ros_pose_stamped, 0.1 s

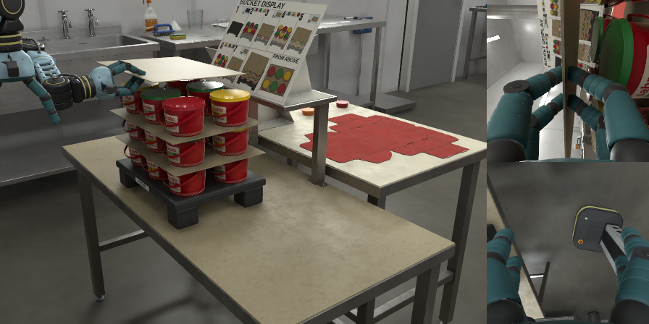R 345 -317 389, -1 0 -100, -98 -18 0, 112, tips 18 -66 131, 19 66 132, -19 66 131, -19 -66 131. L 625 44 383, 95 31 8, 7 2 -100, 0, tips 19 5 130, 19 -7 131, -19 -6 131, -19 5 130. Base. Camera 452 -1355 675, 30 88 -37, 95 -32 -1
right_pose: {position: {x: 0.3453, y: -0.3173, z: 0.3893}, orientation: {x: 0.767, y: -0.642, z: -0.002, w: 0.001}}
right_gripper: {position: 0.1117}
right_thumb: {thumb_x: 0.0184, thumb_y: -0.0657, thumb_z: 0.1313}
right_index: {index_x: 0.0186, index_y: 0.0656, index_z: 0.1316}
right_middle: {middle_x: -0.0186, middle_y: 0.0661, middle_z: 0.1309}
right_ring: {ring_x: -0.0186, ring_y: -0.0658, ring_z: 0.1313}
left_pose: {position: {x: 0.6249, y: 0.0443, z: 0.3827}, orientation: {x: -0.553, y: 0.396, z: -0.431, w: 0.593}}
left_gripper: {position: 0.0000}
left_thumb: {thumb_x: 0.0188, thumb_y: 0.0046, thumb_z: 0.1301}
left_index: {index_x: 0.0186, index_y: -0.0066, index_z: 0.1307}
left_middle: {middle_x: -0.0186, middle_y: -0.0063, middle_z: 0.1309}
left_ring: {ring_x: -0.0186, ring_y: 0.0048, ring_z: 0.1300}
base: {forward: 0.0000, left: 0.0000, turn_left: 0.000}

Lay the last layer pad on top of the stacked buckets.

right_pose: {position: {x: 0.3453, y: -0.3174, z: 0.3892}, orientation: {x: 0.766, y: -0.642, z: -0.002, w: 0.001}}
right_thumb: {thumb_x: 0.0190, thumb_y: -0.0650, thumb_z: 0.1319}
right_index: {index_x: 0.0186, index_y: 0.0660, index_z: 0.1314}
right_middle: {middle_x: -0.0186, middle_y: 0.0653, middle_z: 0.1314}
right_ring: {ring_x: -0.0186, ring_y: -0.0655, ring_z: 0.1314}
left_pose: {position: {x: 0.6422, y: -0.0187, z: 0.3706}, orientation: {x: -0.530, y: 0.385, z: -0.446, w: 0.610}}
left_thumb: {thumb_x: 0.0188, thumb_y: -0.0234, thumb_z: 0.1120}
left_index: {index_x: 0.0186, index_y: 0.0364, index_z: 0.0887}
left_middle: {middle_x: -0.0186, middle_y: 0.0367, middle_z: 0.0879}
left_ring: {ring_x: -0.0186, ring_y: -0.0344, ring_z: 0.0926}
base: {forward: -0.0001, left: 0.0000, turn_left: 0.000}
